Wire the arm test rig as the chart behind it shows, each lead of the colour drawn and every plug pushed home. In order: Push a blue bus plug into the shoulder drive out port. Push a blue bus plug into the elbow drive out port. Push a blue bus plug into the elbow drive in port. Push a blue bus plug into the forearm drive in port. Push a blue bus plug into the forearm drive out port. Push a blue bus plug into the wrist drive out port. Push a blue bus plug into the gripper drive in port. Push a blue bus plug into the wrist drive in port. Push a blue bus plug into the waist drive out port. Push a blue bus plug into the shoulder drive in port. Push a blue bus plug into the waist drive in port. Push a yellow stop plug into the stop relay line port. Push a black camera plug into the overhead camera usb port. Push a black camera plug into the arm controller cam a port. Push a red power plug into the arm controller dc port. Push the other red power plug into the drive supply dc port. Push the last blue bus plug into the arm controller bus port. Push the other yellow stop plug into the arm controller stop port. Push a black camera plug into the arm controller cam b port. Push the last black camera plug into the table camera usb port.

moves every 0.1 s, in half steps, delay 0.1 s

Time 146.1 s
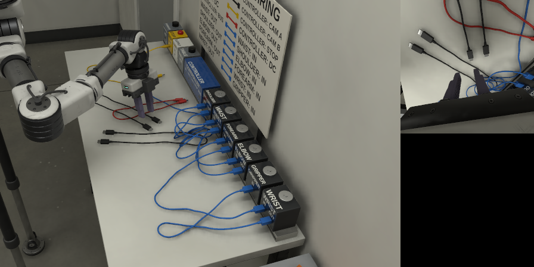C540 R468706524516598488560500580031e416656452

B498517500
B499510500
hold
hold
R500502500
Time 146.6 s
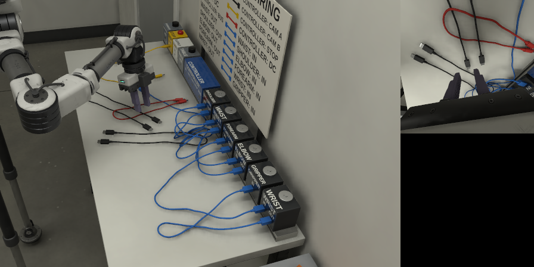C540 R466706529516598488560500580031e414656456

R500512500
R500524500
R501530498
R499528497502500501500
R499516497
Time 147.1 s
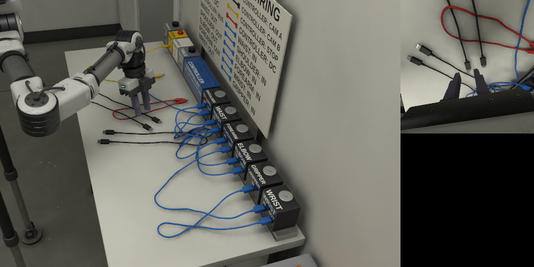C540 R466711528516598488560500580031e413659456

hold
R500500500
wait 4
R501500503
hold
hold
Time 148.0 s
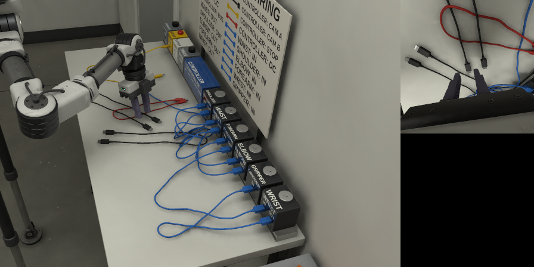C540 R466712529516598488560500580031e413660456

hold
R503514499500504500500
R504530500500506500500
R509546501500506500500
R510552499500504500500e501518506
R509546496
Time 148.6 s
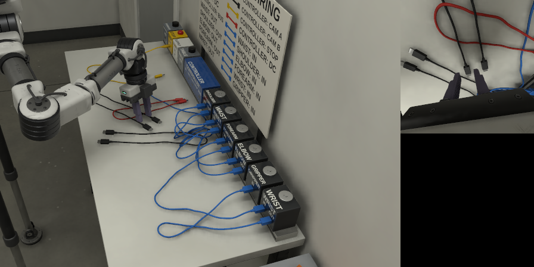C540 R467718529515598488562500578031e413663457

R505534496
R501518498
hold
hold
hold
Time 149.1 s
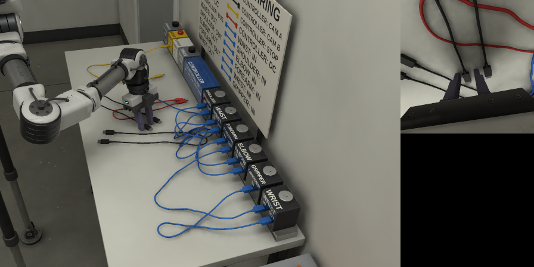C540 R468724528515598488563500578031e413665457

R500502500500500500469
hold
hold
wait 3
R500498500
R498482503
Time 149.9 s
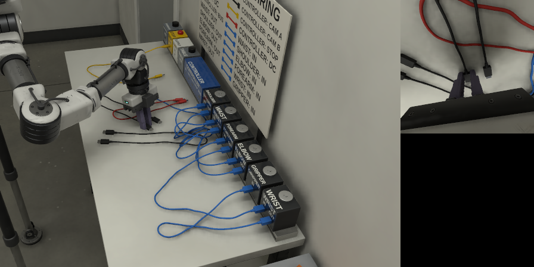C540 R468724528515598488563500578015e413665457

R496458510
R493432526
R492418547500498500500e547456522
R494424574500490500500e569428536
R495440596500482500500e580432549
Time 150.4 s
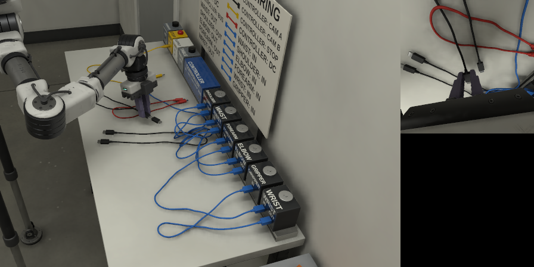C540 R467710535516598488562500578015e421656461

R494456609501478503500e584458566
R492468615501474503500e583480579
R494472616502474501500e576486582
R494472616502472501500e570488588
R494474616502472501500e566486595
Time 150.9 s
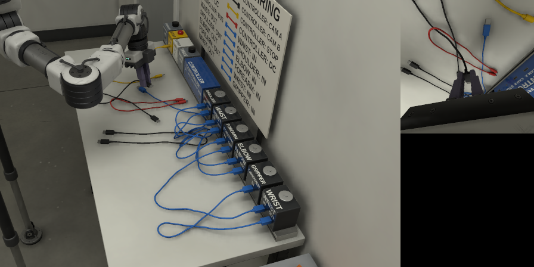C540 R465700562517598491545500589015e441649480

R493480618502472501500e560486601
R494484621501472498500e553490604
R494484621501472498500e546488608
R492496620501472498500e538498606
R495502619503472499500e530496603
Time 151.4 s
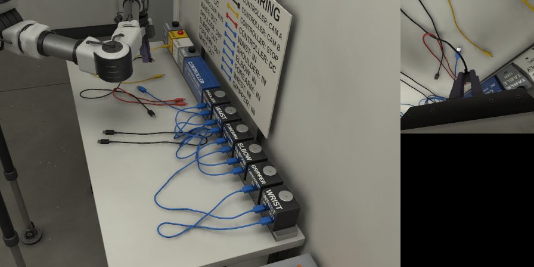C540 R464696589518598495524500597015e453646501

R495508619503472499500e523498604
R493510618501472498500
R492516620501472498500
R493524618501472498500e504504604
R494528616502472497500
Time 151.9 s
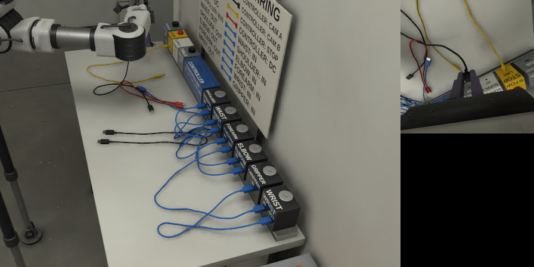C540 R462698622519598500498500600015e458647534

R494528616502474497500
R494530616502474497500e485512604
R498530614500474496500e479518598
R506536605500476496500e475528590
R515544587501480498500e475532574
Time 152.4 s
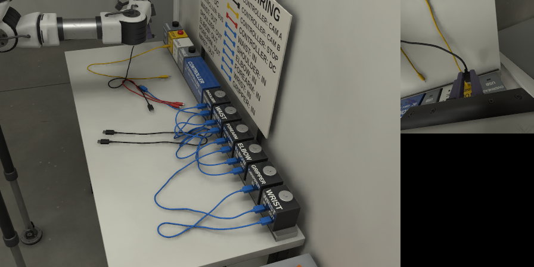C540 R460706650521598505475500597015e454650559

R525544558501488498500e481522549
R530536528e490516524
R521522508e497508505
hold
R503500499
